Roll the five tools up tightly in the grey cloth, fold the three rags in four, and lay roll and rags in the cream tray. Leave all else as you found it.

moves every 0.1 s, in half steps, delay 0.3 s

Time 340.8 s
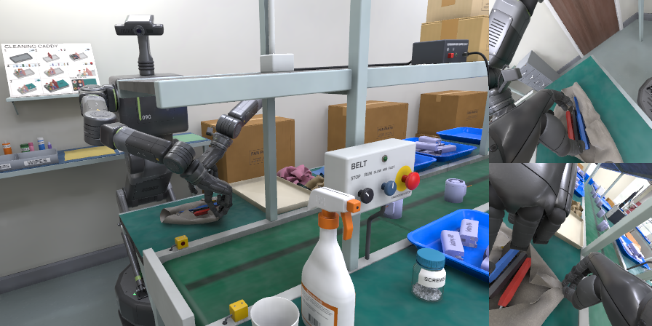C516 R476608488502600501595498530000t516536623i523547624m505543623r490543556l478542551e384541509 L461598520500600500576500565065t515492624i524409625m507414625r490460566l479461560e516521597

L496502498500474500500t500491500i500512500m500512500
L496502498500472500500t500491500i500512500m500512500
L496502500500472500500t500491500i500512500m500512500e491482491
L497504501500472500500t500490500i500512500m500510500e502508501
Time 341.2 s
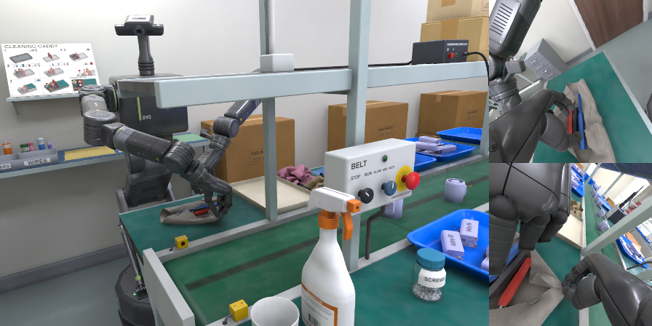C516 R476608488502600501595498530000t516536623i523547624m505543623r490543556l478542551e384541509 L461599520500600500563500577035t515478624i524425625m506429625r490460566l479461560e515514595

L498504499500472500500t500491500i500510500m500505500e510530507
L498504499500472500500t500496500i500505500m500503500
L498502499500472500500i500501500
L498502499500472500500t500495498i499503499m500504499r500500499l500500499
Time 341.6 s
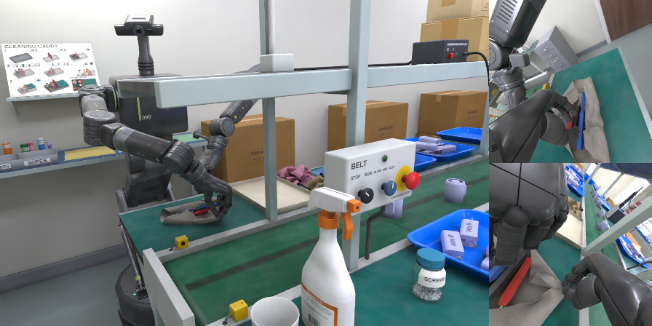C516 R475608488502600501595498530000t516536623i523547624m505543623r490543556l478542551e384541509 L460600520500600500547500588010t515466625i524440626m506442625r490460566l479461560e515514595

L498502499500474500500t500498500i500502500m500501500r500501500l500501500
L498502499498474499500t500496499i500502499m500502499r500500499
L498502499498472499500t501493498i499504499m499503499r500500498l501500498
L496504498500472500500t500501500i500500501m500499500r500500501l501500500
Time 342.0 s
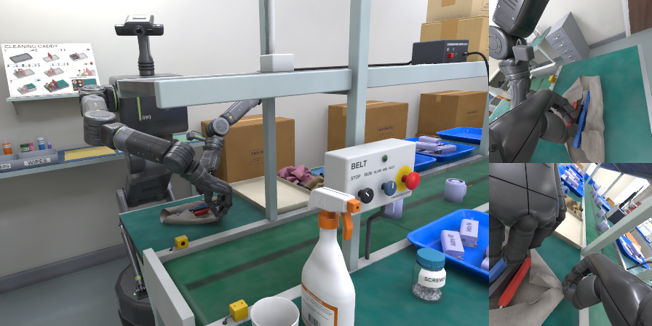C516 R476608488502600501595498530000t516536623i523547624m505543623r490543556l478542551e384541509 L460601519500600500530500595003t515462624i523443625m506445625r490460565l478461559e516519596

L496504498500474500500i500499501r500500501
L496504500500474500500
L498504499501474498500
L498506499503474499500e489510483
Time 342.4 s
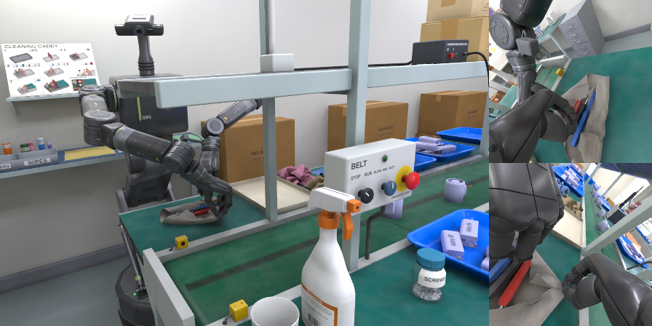C516 R476608488502600501595498530000t516536623i523547624m505543623r490543556l478542551e384541509 L460602519500600500512500599002t515461623i523444626m506445625r490460566l479461559e516524595

L497506496502474501500
L496506498502472501500
L498506499503472499500
L498508499503474499500
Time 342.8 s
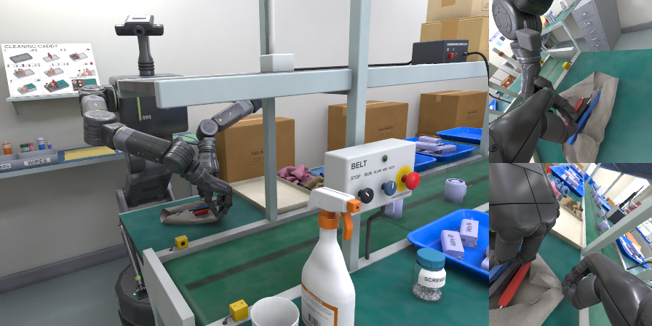C516 R476608488502600501595498530000t516536623i523547624m505543623r490543556l478542551e384541509 L460604518500600501493499600004t515463624i523444626m506444625r490460566l479461559e514527592

L496506498500474500500
L496506498500474500500
L496506498503474499500e483508480
L499506497503474499500
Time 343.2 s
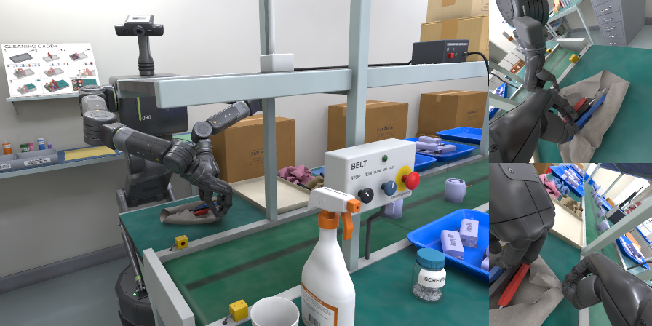C516 R476608488502600501595498530000t516536623i523547624m505543623r490543556l478542551e384541509 L460605518499600502474498597004t515463624i523444626m506444625r490460566l479461559e511530589

L498504499500478500500
L500504500500484500500
hold
L497500501500496500500
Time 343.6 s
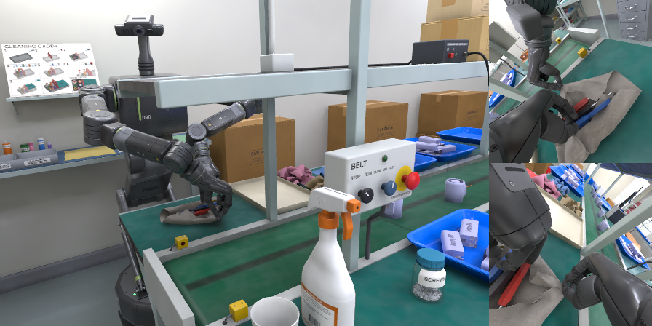C516 R475608488502600501595498530000t516536623i523547624m505543623r490543556l478542551e384541509 L460607517499600503458497591004t515463624i523444626m506444625r490460566l479461559e508532586

L497498501
hold
hold
L499502502
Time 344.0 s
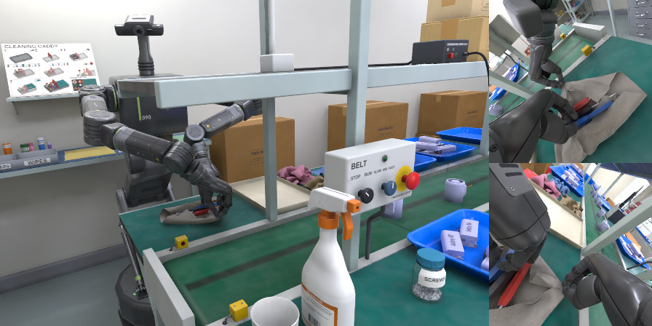C516 R475608488502600501595498530000t516536623i523547624m505543623r490543556l478542551e384541509 L459607517498600503454497589004t515463624i523444626m506444625r490460566l479461559e508533585

L499506502
L499508502
L499508502
L499508502
